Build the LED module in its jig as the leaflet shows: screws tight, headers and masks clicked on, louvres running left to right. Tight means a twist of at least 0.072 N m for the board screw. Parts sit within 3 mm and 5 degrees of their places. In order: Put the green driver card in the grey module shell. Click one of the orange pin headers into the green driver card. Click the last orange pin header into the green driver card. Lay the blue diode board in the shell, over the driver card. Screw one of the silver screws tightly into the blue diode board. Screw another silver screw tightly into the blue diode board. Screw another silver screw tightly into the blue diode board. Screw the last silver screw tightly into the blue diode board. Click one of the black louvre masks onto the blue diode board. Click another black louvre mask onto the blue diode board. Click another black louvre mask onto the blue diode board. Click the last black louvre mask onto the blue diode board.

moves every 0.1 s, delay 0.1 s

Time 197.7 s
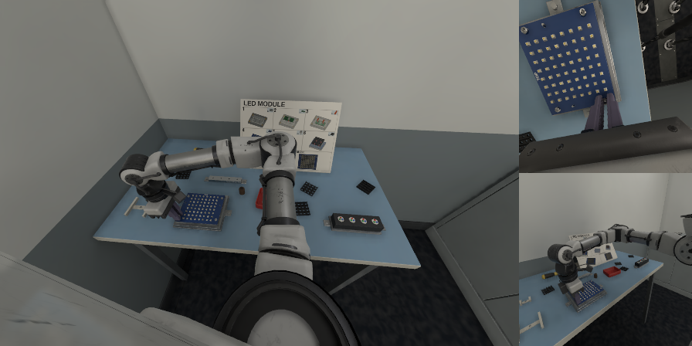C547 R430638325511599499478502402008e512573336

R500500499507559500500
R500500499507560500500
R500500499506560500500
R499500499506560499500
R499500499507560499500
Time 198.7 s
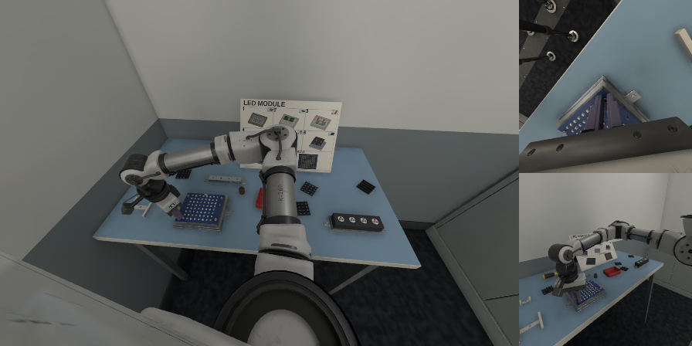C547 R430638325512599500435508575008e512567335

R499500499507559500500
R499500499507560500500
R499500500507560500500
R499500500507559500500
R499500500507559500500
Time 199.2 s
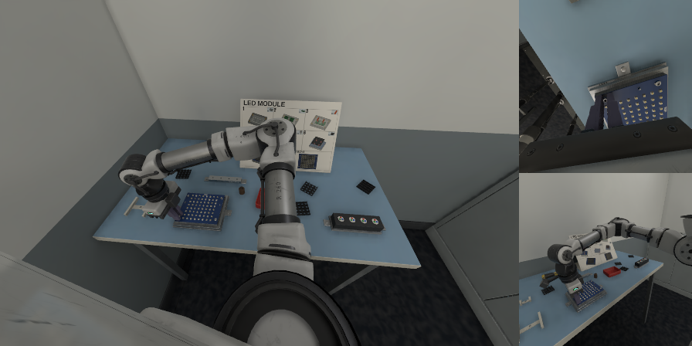C547 R430638325512599499538496593008e511563335

R499500500507559500500
R499500500508560500500
R499500500508560500500
R499500500507559500500
R499500500507559499500
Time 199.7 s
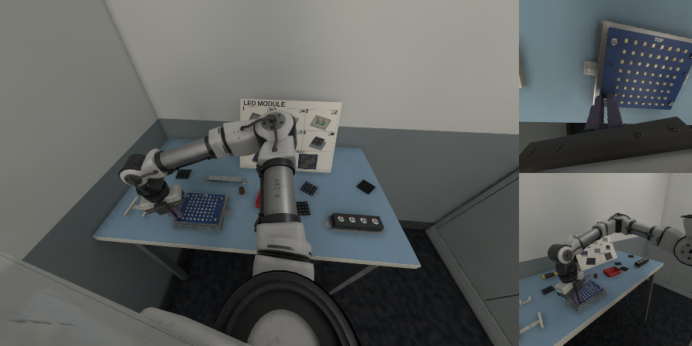C547 R430638325511599499599489507008e510557334

R499500500507559499500
R499500500507559500500
R499500500507559500500e498490497
R499500500506555500507
R499499500504535500500
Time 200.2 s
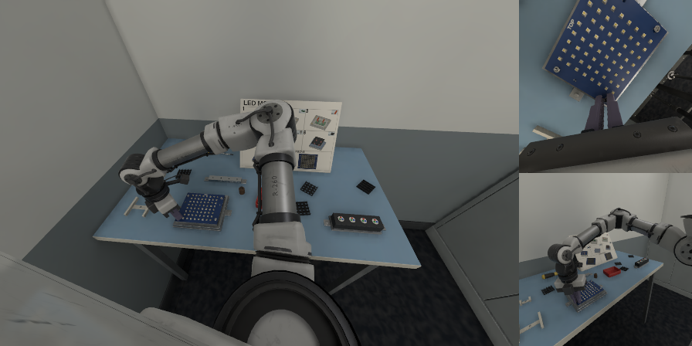C547 R430638325511599498553493416008e508551332

R499499500502513500500
hold
R501500500499496500500
R501501500497475500500
R500501500495453500500
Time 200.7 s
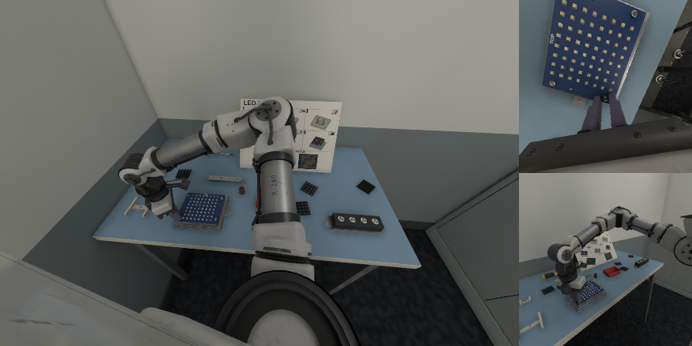C547 R430638325511599499556492417015e508551332

R500500500493443500500
R501500501493441500500
R501500500493440501500
R500500500493440501500
R500500500493440500500
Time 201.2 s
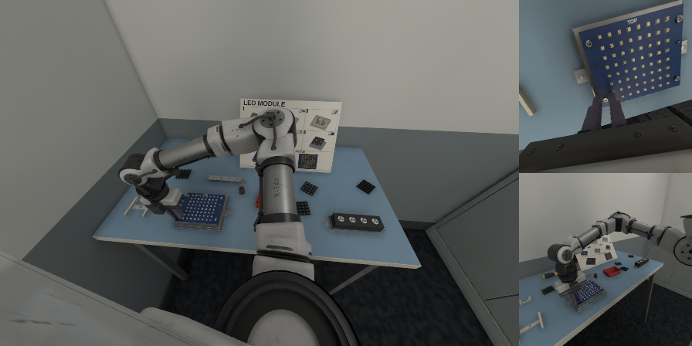C547 R430638325512599499599489512015e510557334

R500500500493440500500
R500500500493441501500
R500500500493441501500
R500501500493440501500
R500501500493440500500
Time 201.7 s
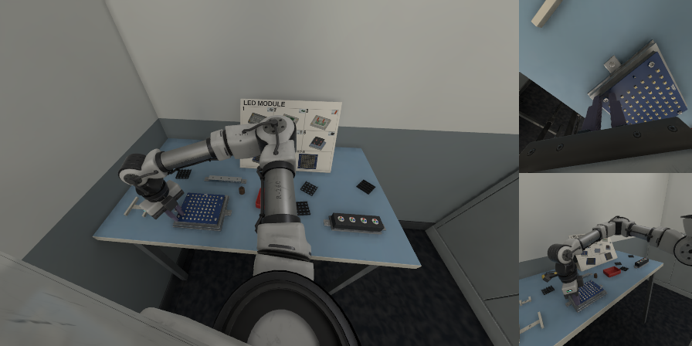C547 R430638325512599499532497595015e511563335

R500500500493441500500
R500500500493441501500
R500500500493440501500
R500500500493440501500
R500500500493440500500
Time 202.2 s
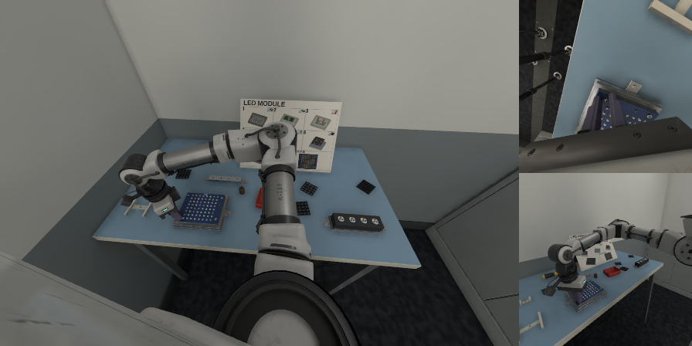C547 R430638325511599499430508571015e512567335

R500500500493441500500
R500500500493441500500
R500501500493440501500
R500500500493440501500e503511501
R500500500493440500500
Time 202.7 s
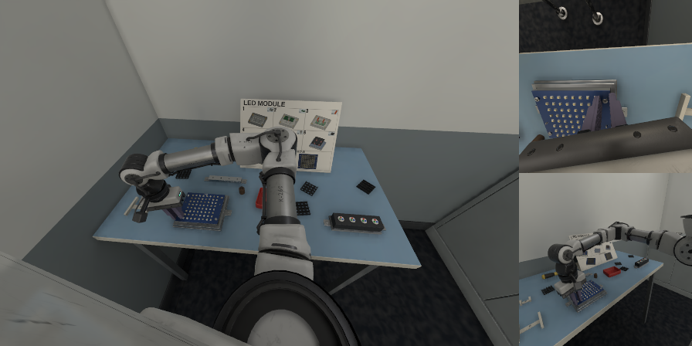C547 R430638325511599499406510468015e513571336

R500501500493441500500
R500501500493441501497
R500500500493440501500
R500501501494444500500
R500500500496465500500
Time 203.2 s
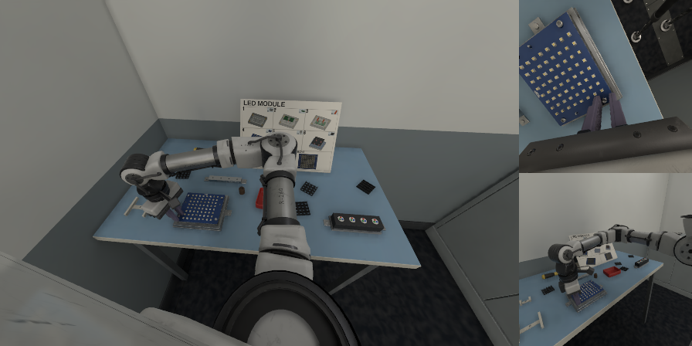C547 R430638325511599499485501401012e513573336

R500500500498487500497
hold
R499500499500500500497
hold
hold
R500500499503525500500
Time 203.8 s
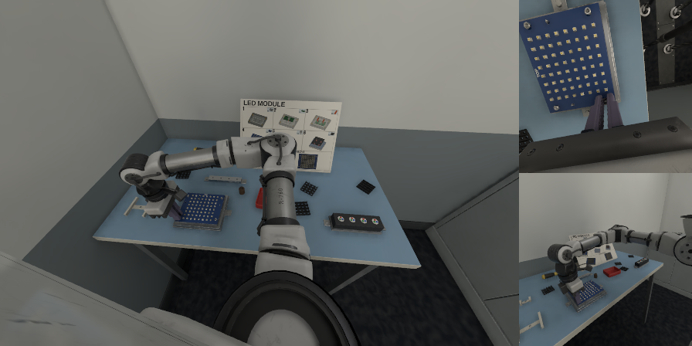C547 R430638325512599499497499400008e512574336

R500500499506549500500
R499500499507559500500
R499500499507561500500
R499500499507561499500
R500500499507560499500e500498500
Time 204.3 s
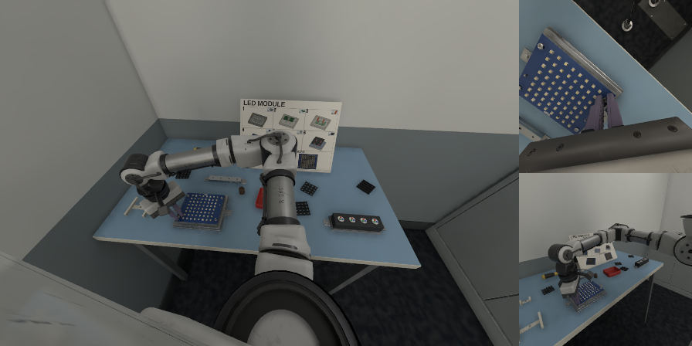C547 R430638325511599499420508441008e512571336

R500500499507560500500
R500500499507561500500
R500500499507561499500
R500500499507560499500
R499500500507559500500
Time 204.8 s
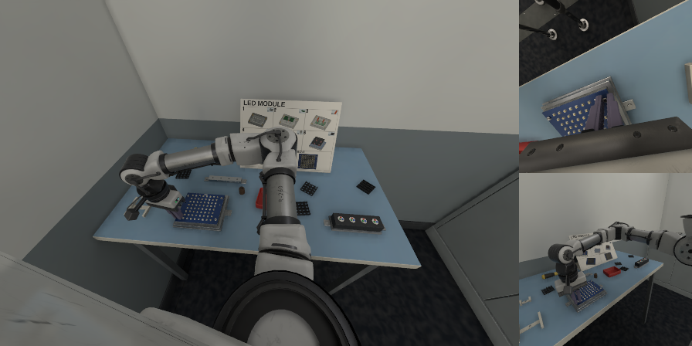C547 R430638325511599499412510547008e512568335

R499500500507559500500
R500500500507560499500
R500500500507560499500
R500500500507560500500
R499500500508560500500
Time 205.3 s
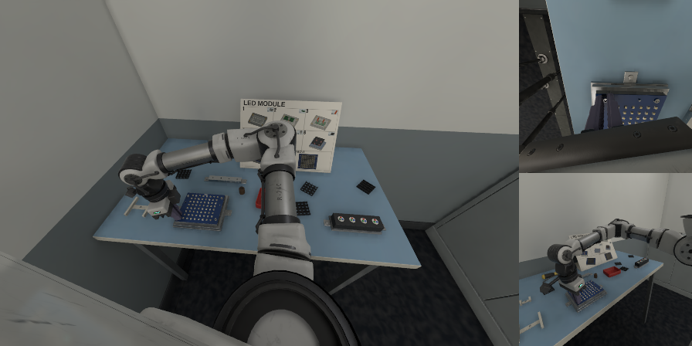C547 R430638325512599499503500600008e511564335

R500500500507559499500
R499500500507559500500
R499500500508560500500
R499500500508560499500
R499500500507560499500
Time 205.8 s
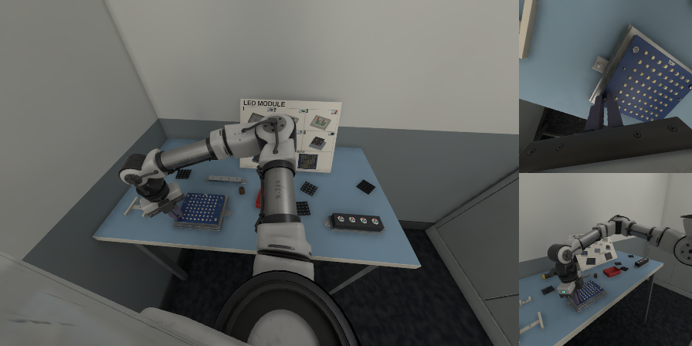C547 R430638325512599499591490541008e510559334

R499500500507559500500
R499500500507559500500
R499500500507560500500
R499500500507560499500e497490497
R499499500507555499507
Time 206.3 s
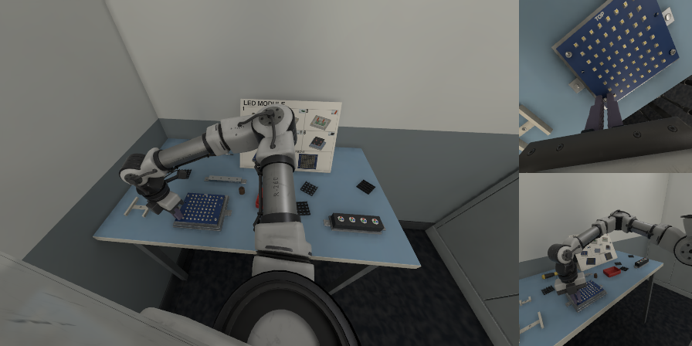C547 R430638325511599499576490436008e509553332

R499500500504535500500
hold
R499500500500502500500
hold
hold
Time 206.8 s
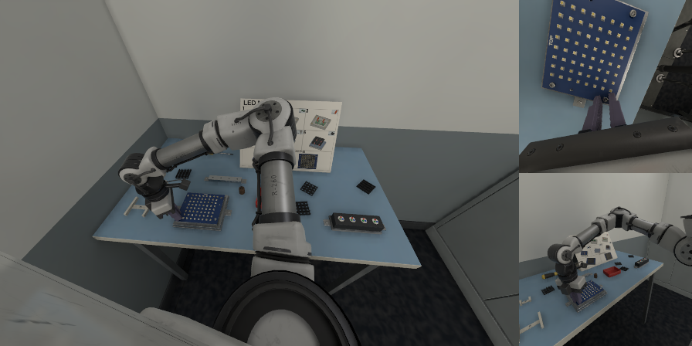C547 R429638325512599498543494410015e508551332

R501500500500496501500
R501500500497475501500
R500500500495453500500
R500500500494443500500
R500500500493441500500
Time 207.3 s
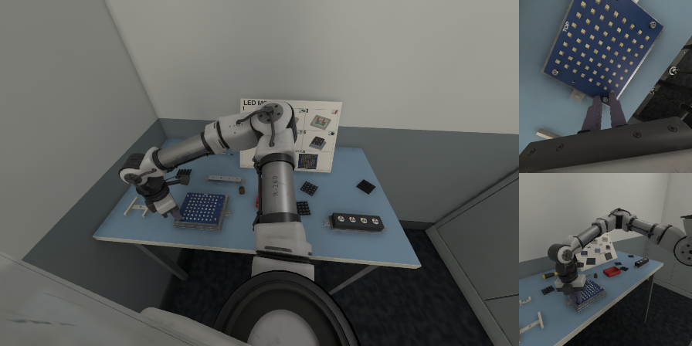C547 R430638325512599499579490439015e509554333

R501500500493440500500
R500500500493440501500
R500500500493440500500
R500500500493441500500
R500500500493441501500
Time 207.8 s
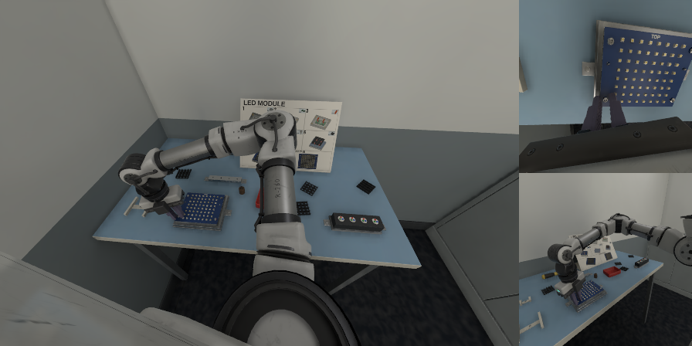C547 R430638325512599499589489545015e510560334

R500500500493440501500
R500501500493440500500
R500500500493441500500
R500500500493441501500
R500500500493440501500
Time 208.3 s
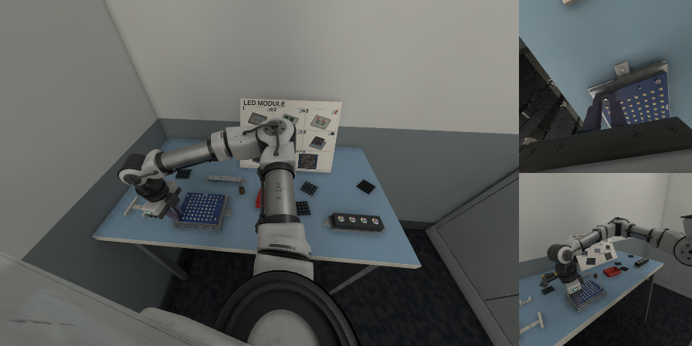C547 R430638325512599499500501600015e512565335

R500500500493440500500
R500500500493440500500
R500501500493440501500
R500500500493441501500
R500500500493441500500
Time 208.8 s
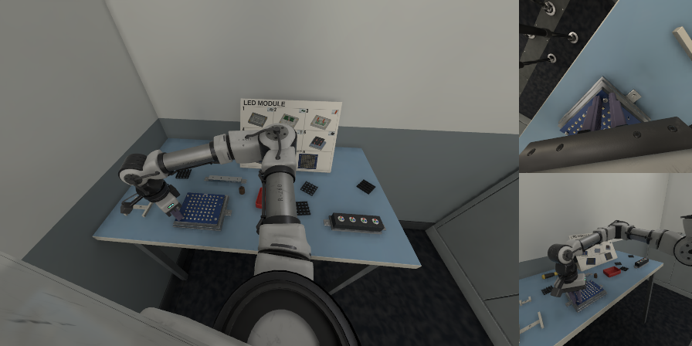C547 R430638325511599499410510543015e512568335

R500501500493440500500
R500501500493440501500e502511501
R500500500493441501500
R500500500493441500500
R500501500494440500497
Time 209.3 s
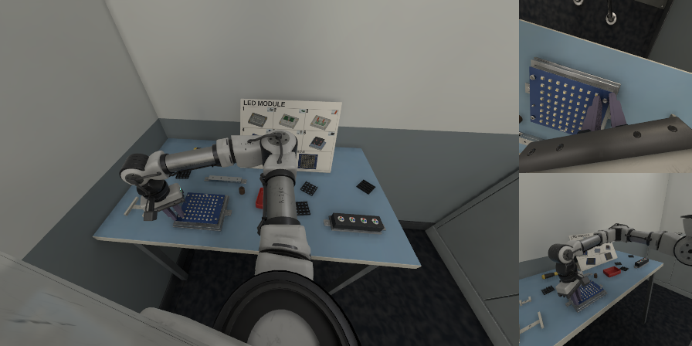C547 R430638325511599499421508439015e513572336

R500500500493440501500
R500500501493444501500
R500501501496465500500
R500500500499487500500
R500500499500498500497
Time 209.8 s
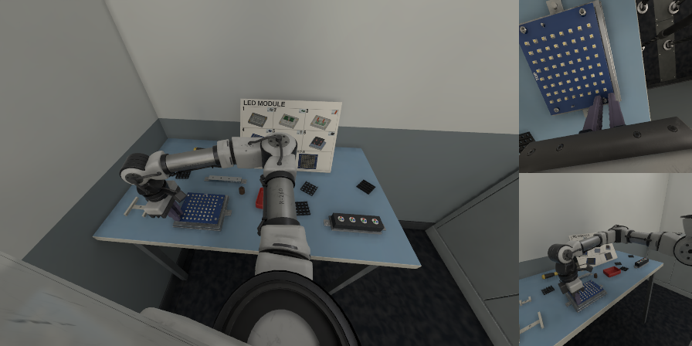C547 R430638325511599499496499400012e513574336

hold
R500500499500500500497
hold
hold
R500500499503525500500
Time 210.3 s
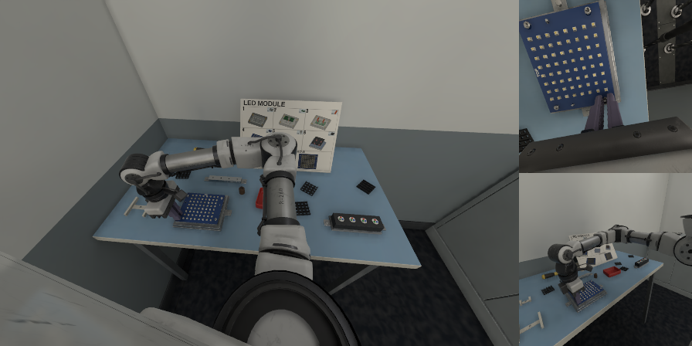C547 R430638325511599499497499400008e513574336

R500500499505550500500
R500500499506559499500
R500500499507560499500
R499500499507560499500e499497500
R499500499507560500500
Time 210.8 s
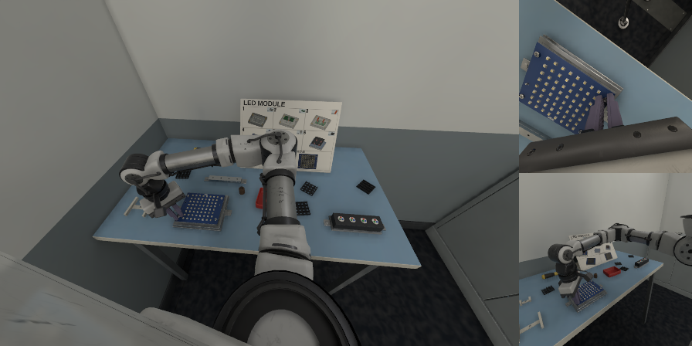C547 R430638325511599499414509450008e513571336

R499500499507561500500
R500500499507561499500
R500500499507560499500
R500500499507560500500
R500500499507561500500
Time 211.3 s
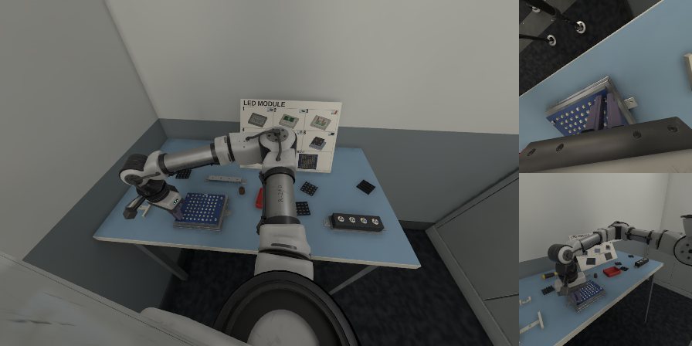C547 R430638325511599500418509556008e512568335

R500500499507561499500
R499500499507560499500
R499500499507560500500
R499500500507560500500
R500500500507560500500e499495499
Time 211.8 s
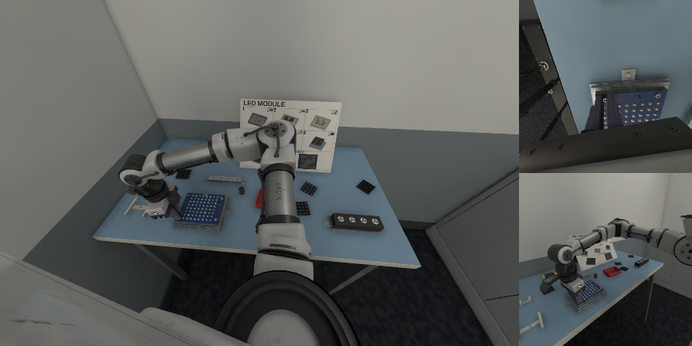C547 R430638325512599499514499599008e511564335

R500500500507560500500
R500500500507560500500
R499500500507560499500
R499500500507560499500
R499500500508560499500
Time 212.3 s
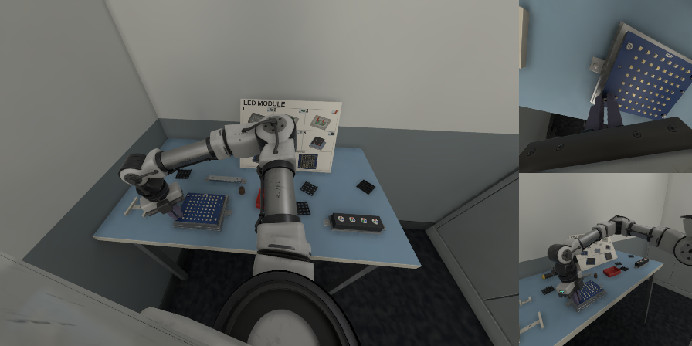C547 R430638325512599499595489530008e510560334

R500500500508559499500
R499500500507559500500
R499500500507560500500
R499500500507560500500
R499500500506555499507
